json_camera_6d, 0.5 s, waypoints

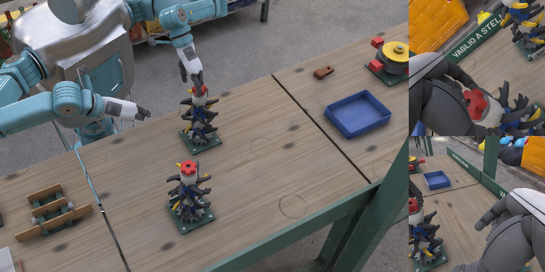R -196 -70 1271, 22 4 98, 94 27 -22, 39, tips 15 10 124, 15 83 125, 6 44 74. L -42 -163 1439, 0 63 77, -60 -62 51, 41, tips 15 -11 124, 16 -89 125, 7 -44 74. Base. Camera 1274, 0 -63 -77
{"right": {"position": [-0.196, -0.070, 1.271], "rotation": [0.270, -0.963, -0.020, 0.938, 0.267, -0.220], "gripper": 0.039, "thumb": [0.015, 0.010, 0.124], "index": [0.015, 0.083, 0.125], "middle": [0.006, 0.044, 0.074]}, "left": {"position": [-0.042, -0.163, 1.439], "rotation": [-0.802, 0.463, -0.377, -0.598, -0.621, 0.508], "gripper": 0.041, "thumb": [0.015, -0.011, 0.124], "index": [0.016, -0.089, 0.125], "middle": [0.007, -0.044, 0.074]}, "base": [0.000, 0.000, 0.000]}

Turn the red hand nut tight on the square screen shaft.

{"right": {"position": [-0.196, -0.071, 1.271], "rotation": [0.269, -0.963, -0.020, 0.938, 0.267, -0.220], "gripper": 0.038, "thumb": [0.015, 0.009, 0.124], "index": [0.015, 0.083, 0.125], "middle": [0.006, 0.044, 0.074]}, "left": {"position": [-0.059, -0.180, 1.454], "rotation": [-0.767, 0.499, -0.404, -0.642, -0.594, 0.486], "gripper": 0.035, "thumb": [0.015, -0.010, 0.124], "index": [0.016, -0.078, 0.125], "middle": [0.007, -0.044, 0.074]}, "base": [0.000, 0.000, 0.000]}
